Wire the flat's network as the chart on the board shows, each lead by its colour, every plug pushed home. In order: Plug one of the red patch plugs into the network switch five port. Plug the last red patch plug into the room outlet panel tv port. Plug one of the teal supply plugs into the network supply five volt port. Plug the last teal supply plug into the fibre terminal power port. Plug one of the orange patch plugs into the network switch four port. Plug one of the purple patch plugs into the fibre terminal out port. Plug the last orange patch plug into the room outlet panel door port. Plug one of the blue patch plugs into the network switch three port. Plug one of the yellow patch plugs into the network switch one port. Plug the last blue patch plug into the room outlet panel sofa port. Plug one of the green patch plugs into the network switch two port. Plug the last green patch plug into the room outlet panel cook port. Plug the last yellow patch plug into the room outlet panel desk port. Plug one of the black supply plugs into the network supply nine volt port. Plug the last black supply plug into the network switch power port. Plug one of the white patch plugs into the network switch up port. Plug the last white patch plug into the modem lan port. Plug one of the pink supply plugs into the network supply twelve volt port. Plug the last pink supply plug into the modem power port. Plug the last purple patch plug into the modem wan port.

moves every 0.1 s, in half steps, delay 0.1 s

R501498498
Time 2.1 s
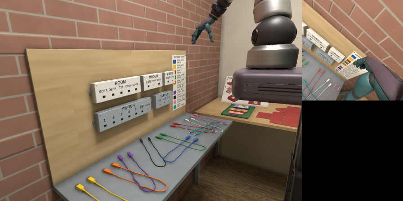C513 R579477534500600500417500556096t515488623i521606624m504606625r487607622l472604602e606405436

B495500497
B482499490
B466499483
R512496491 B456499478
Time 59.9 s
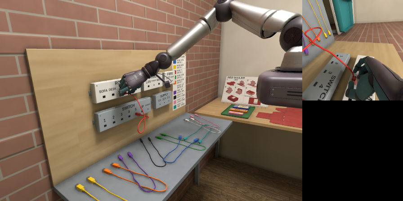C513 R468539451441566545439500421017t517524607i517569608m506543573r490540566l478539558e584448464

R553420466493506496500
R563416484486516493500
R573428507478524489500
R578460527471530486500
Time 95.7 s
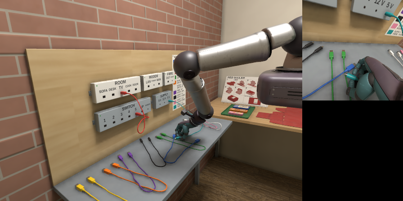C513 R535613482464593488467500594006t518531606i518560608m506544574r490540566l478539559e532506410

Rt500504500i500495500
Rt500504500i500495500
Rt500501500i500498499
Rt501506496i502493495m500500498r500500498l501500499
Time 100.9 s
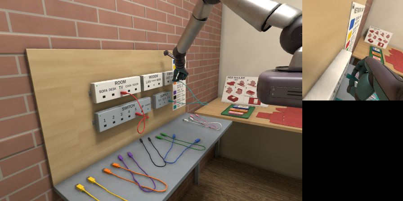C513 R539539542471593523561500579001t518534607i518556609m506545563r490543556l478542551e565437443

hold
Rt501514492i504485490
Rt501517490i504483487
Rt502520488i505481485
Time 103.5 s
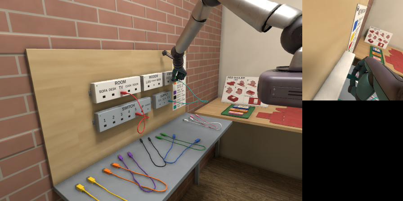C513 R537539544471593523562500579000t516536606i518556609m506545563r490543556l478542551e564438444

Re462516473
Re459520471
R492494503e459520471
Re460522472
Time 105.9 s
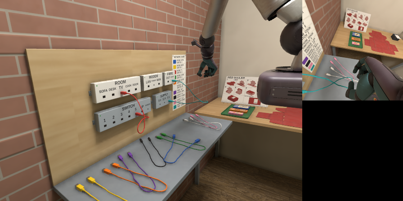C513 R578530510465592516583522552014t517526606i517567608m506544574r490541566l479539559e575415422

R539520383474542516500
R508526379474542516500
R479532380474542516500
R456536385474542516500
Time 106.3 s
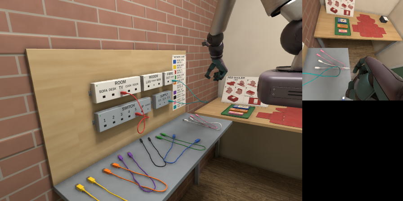C513 R581534492460591513589535528014t517526606i517567608m506544574r490541566l479539559e579411417

R440538390474544516500
R431538395474544516500
R429538396473544518500
R426538397473542518500
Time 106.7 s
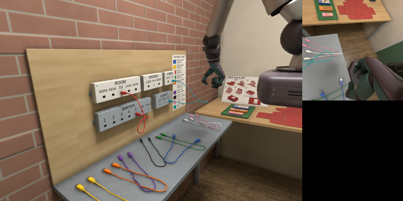C513 R571540475455589511589545502014t517526606i517567608m506544574r490541566l479539559e576412413

R426538397473542518500
R426538397474542516500
R426540397474542516500
R426538397474542516500
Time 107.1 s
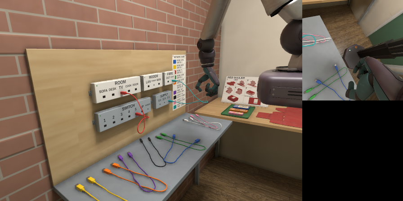C513 R558546460449586510582552475014t517526606i517567608m506544574r490541566l479539559e573413412

R428538398473542518500e489512513
R428538398473542518500e489512517
R428538398475542519500
R426538397475542519500
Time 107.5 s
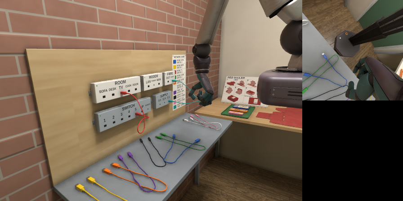C513 R546552444444582511569553451014t517526606i517567608m506544574r490541566l479539559e571415414

R426538397475542519500
R428538398473542518500
R427538399474542516500
R427538399474544516500
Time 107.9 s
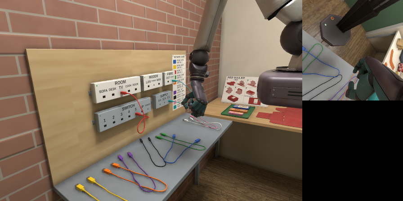C513 R534558428439578514550551430014t517526606i517567608m506544574r490541566l479539559e568419418

R425538399476544517500
R426538397475544519500
R428538398475542519500
R428538398475542519500e449564531
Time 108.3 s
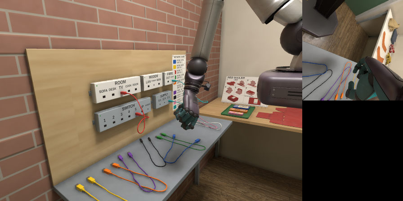C513 R522564412436575518527544414014t517526606i517567608m506544574r490541566l479539559e563426427

R425540403476542517500e429566490
R417542410476542517500e416568459
R408548424476542517500
R399552446478544518500
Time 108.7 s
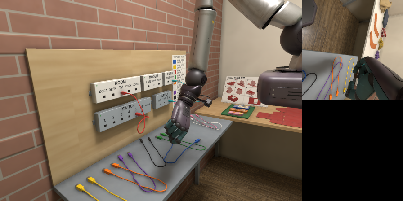C513 R509571397435572523503533406014t517526606i517567608m506544574r490541566l479539559e552436424

R392554474477544520500
R389556503477544520500
R389554530475542519500
R390554555475542519500
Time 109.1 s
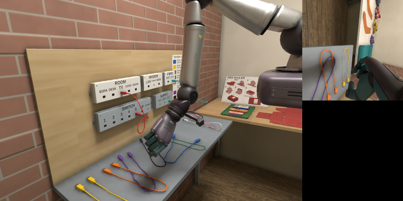C513 R491579395434569530478520404014t517526606i517567608m506544574r490541566l479539559e543450423

R391552571478540518500
R391552582479536516500e488598547
R392550583482532514500e492594543
R398548581486524511500e497588538
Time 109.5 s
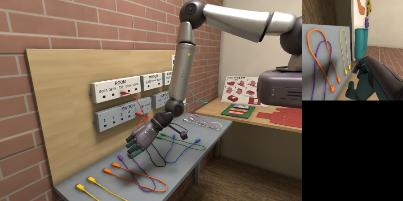C513 R474588406435568535458506410014t517526606i517567608m506544574r490541566l479539559e540465430

R409544576491518509500
R420538568495512506500
R433532559
R446526547
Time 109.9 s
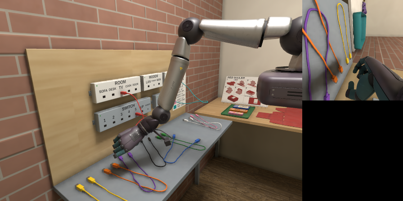C513 R460594417436567537450500413014t517526606i517567608m506544574r490541566l479539559e540477435

R460520536
R476510522
hold
hold
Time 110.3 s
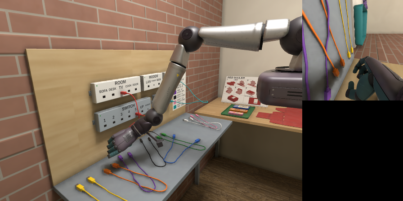C513 R455597422436567537450500413014t517526606i517567608m506544574r490541566l479539559e541482437

hold
hold
R505474498
R510450494503496499500
R530428479509488495500e505416489
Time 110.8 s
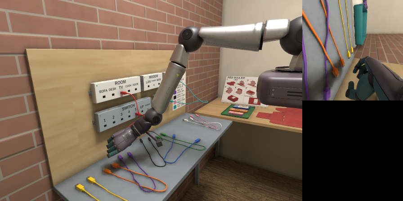C513 R455594422436567537450500413014t517526606i517567608m506544574r490541566l479539559e541479437

R554426462516480490500e505396476
R572438448522472486500e503398466
R577454442526468484500e503410462
R576466446528464485500e502424459
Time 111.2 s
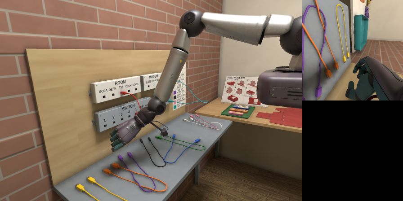C513 R464584415435567536462512408014t517526606i517567608m506544574r490541566l479539559e542464433

R572474448528464483500
R569476451528462483500
R566478452528462483500
R565478454528462483500
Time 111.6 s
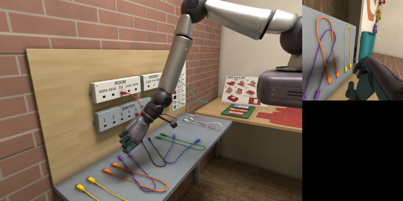C513 R474581407434568533482529406014t517526606i517567608m506544574r490541566l479539559e542454426

R565478454528462483500
R565478454529464481500
R565476454529464481500
R565474454531462482500
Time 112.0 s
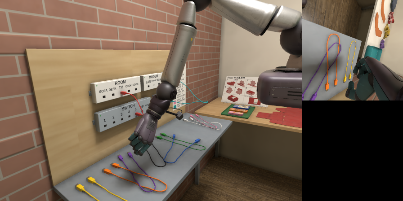C513 R484578399434569530505544410014t517526606i517567608m506544574r490541566l479539559e544446419

R562470455528462483500
R560464456528462483500
R556458458528462483500
R552450463530462484500
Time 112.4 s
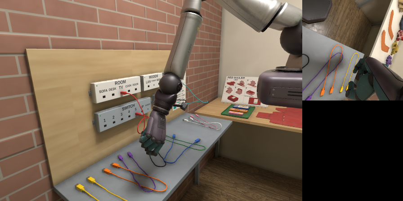C513 R493573392435571528527556421014t517526606i517567608m506544574r490541566l479539559e547439419

R548440466530462484500
R539434470528462483500
R533428474528462483500
R525424481528462483500
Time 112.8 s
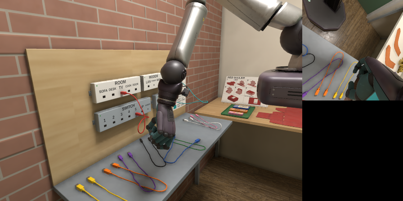C513 R499563387436572526546564439014t517526606i517567608m506544574r490541566l479539559e553436426

R518420486529464481500
R512420490529464481500
R504418497531464482500
R494420504530462484500
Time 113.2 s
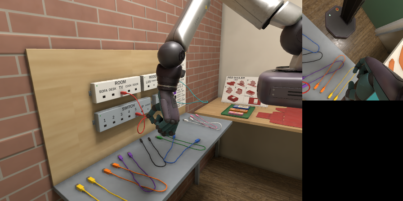C513 R501551385438574525563566460014t517526606i517567608m506544574r490541566l479539559e557433427

R484428510530462484500
R470456521528462483500
R461490530528464483500
R455522533528464483500
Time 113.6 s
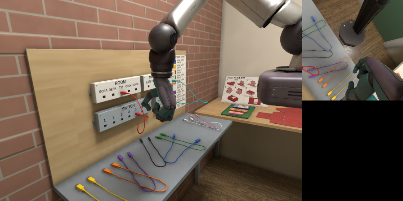C513 R497543388439576524575565485014t517526606i517567608m506544574r490541566l479539559e556432425

R456542534530462484500
R460554532530462484500
R463560531530462484500
R465562530530462484500
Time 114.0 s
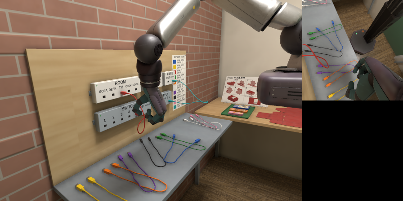C513 R490551393442578524581558510014t517526606i517567608m506544574r490541566l479539559e547441421

R465564530530462484500
R466564528530462484500
R466564528530464484500
R466564528530464484500
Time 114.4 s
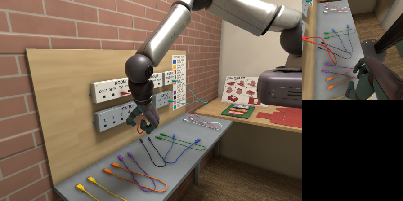C513 R484561397444579525581546535014t517526606i517567608m506544574r490541566l479539559e540450415

R465562530530464484500
R466564528530462484500
R466562528530462484500
R466564528528462483500
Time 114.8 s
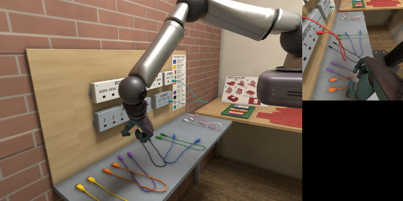C513 R478572402446580526576531558014t517526606i517567608m506544574r490541566l479539559e534461409

R464564529528462483500
R463568531530462484500
R463568531528464485500
R473550523520474490500
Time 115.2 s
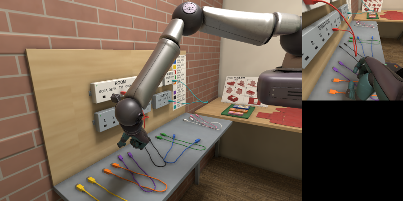C513 R472582407449581528564514575014t517526606i517567608m506544574r490541566l479539559e530472403

R485528513512484495500
hold
hold
hold
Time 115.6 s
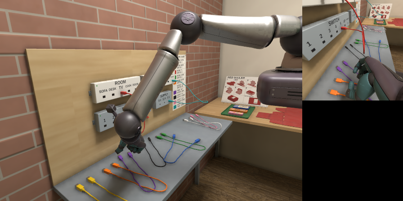C513 R470586408449581529559509580014t517526606i517567608m506544574r490541566l479539559e529477401

hold
R487528514506492496500
R472556526512484493500
R462574532515482492500
R460572532512486495500
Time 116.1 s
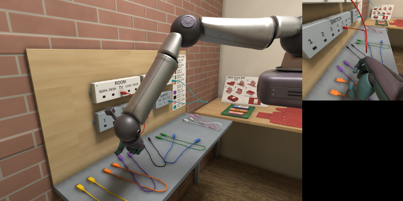C513 R467591410449581530556504583014t517526606i517567608m506544574r490541566l479539559e529484399

R466560528
R475548523
R485532517
R493518510500498500500
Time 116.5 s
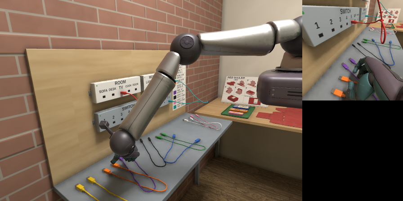C513 R462601415450581530552500585014t517526606i517567608m506544574r490541566l479539559e529496397

R498506504
hold
hold
hold
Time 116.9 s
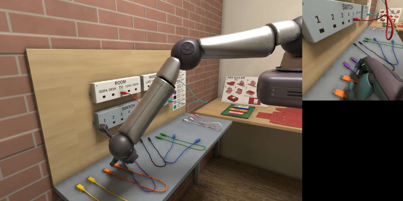C513 R461602415450581530551500586014t517526606i517567608m506544574r490541566l479539559e529497397

R497512512
R489526523500498500500
R485540531500496500500
R485546531
R489544522
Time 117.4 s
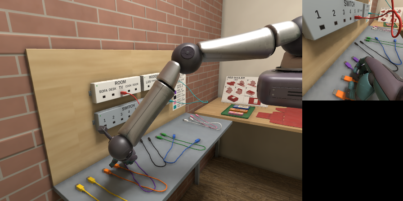C513 R459606418449581530550500586014t517526606i517567608m506544574r490541566l479539559e530503397

R497536512
R500524504
hold
hold
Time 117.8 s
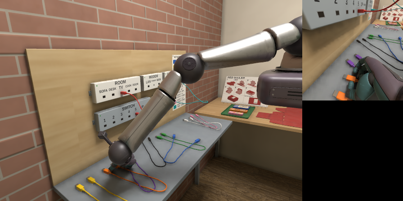C513 R458612420449581529550500587014t517526606i517567608m506544574r490541566l479539559e532509397

hold
hold
hold
Rt500505500i500495500
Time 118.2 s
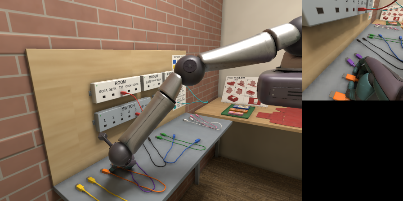C513 R458612420449581529550500587014t517526606i517567608m506544574r490541566l479539559e532510396

hold
Ri501494500
Ri501494500
Rt500501500i501494500
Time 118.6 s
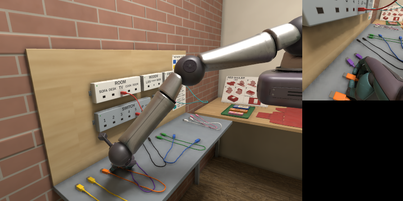C513 R458613420449581529550500587007t517531606i518562608m506544574r490541566l479539559e532510396

Rt500502500i500494499
Rt501504498i501494497
Rt502515492i503485490m500500498r500500498l500500498
Rt503525485i505477483m500500497r500500497
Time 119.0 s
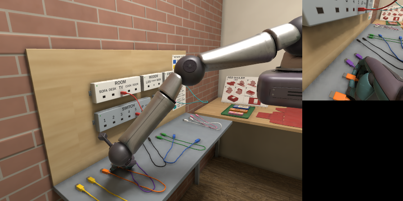C513 R458613420449581529550500587004t518532606i518558608m506544574r490541566l479539559e532510396

R502498501t504527483i506474480m500500497l501500497
Ri505474479m500500497r500500497
Rt504527481m500500497r500500497l501501498
Ri506473478m500500497r500500497l500500498
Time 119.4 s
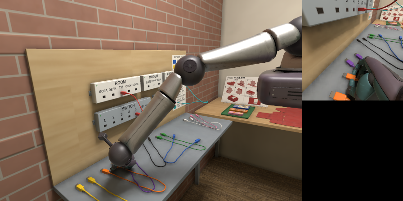C513 R458612421449581529550500587003t518533607i519558609m506544570r490540562l479539556e532510397

Rm500500497r500500497l500500498
hold
Rm500500497r500501497l500501498
hold
R502496501t503527481m500500497l500501498
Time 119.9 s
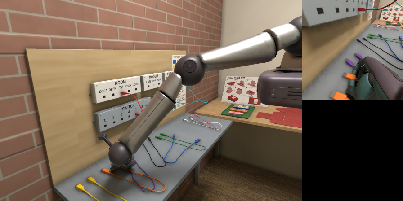C513 R458612420449581529550500587003t518534607i519559609m506544565r490541558l479540553e532510396

R504478500m500501498r499501499
R508456497
R521426488502500501500
R540408477t504527480i506472477r500501499l500501499
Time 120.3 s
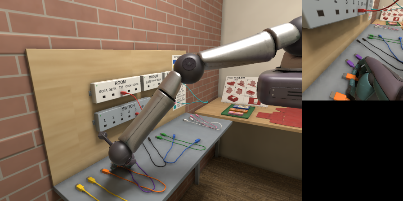C513 R458609420449581529550500587003t517534607i519559610m506545563r490542557l478541551e530503398

R566404461501502503500e487368505
R589408450503502504500
R604416442503504504500
R613420437503504504500
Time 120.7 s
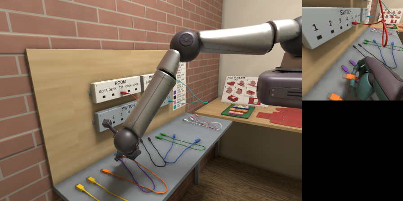C513 R468595414448580530550500587003t516534607i519559610m506545563r490543556l478542551e529483398

R615422438503504504500
R618422442503504504500
R619418462503504504500
R619414485503504504500
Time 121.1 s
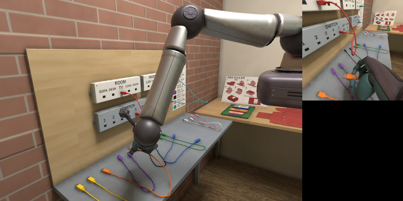C513 R485583405447579532551500586002t516534607i519559610m506545563r490543556l478542551e531467396

R614412518503504504500
R606412548503504504500
R598416573503504504500
R588418588503504504500
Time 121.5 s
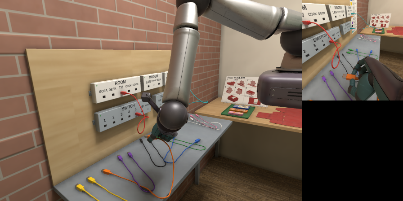C513 R502570407446577534553500585002t516534607i519559610m506545563r490543556l478542551e536452400

R575424601503506504500
R554430611
R513444618503504504500
R471462617
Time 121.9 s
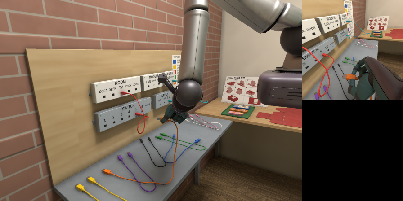C513 R512558423445576536555500584002t516534607i519559610m506545563r490543556l478542551e545439409

R432484611502502501500
R406502601
R395520591
R392534583
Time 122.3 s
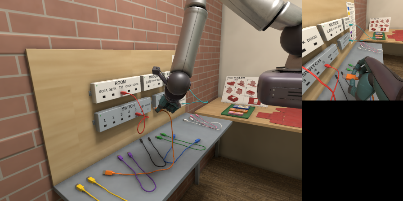C513 R502556440445575537556500583002t516534607i519559610m506545563r490543556l478542551e546440416

R400544576
R411552568
R425556557
R440556546
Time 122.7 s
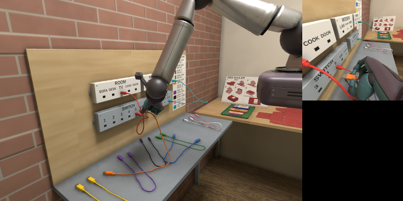C513 R486563452445575537556500583002t516534607i519559610m506545563r490543556l478542551e541451420

R454550535
R464540527
R478526518
R490514511
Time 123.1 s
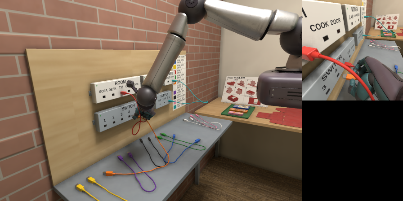C513 R478571457445575537556499583002t516534607i519559610m506545563r490543556l478542551e538460422

hold
hold
hold
hold
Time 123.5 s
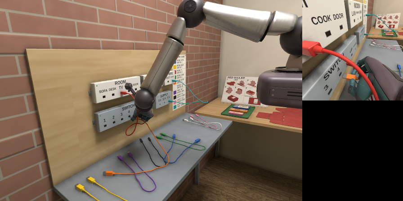C513 R477572458445575537556500583002t516534607i519559610m506545563r490543556l478542551e538461422

hold
hold
hold
hold
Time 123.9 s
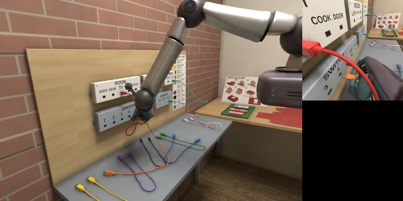C513 R477572458445575537556500583002t516534607i519559610m506545563r490543556l478542551e538461422

hold
hold
hold
hold
